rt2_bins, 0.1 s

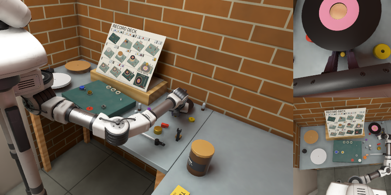R 861 -255 16, 42 32 -85, 59 -81 0, 22. Base. Camera 35 -829 719, 60 60 -52, 74 -67 8

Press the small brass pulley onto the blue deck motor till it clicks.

0 128 128 128 128 128 128 255 128 128 128
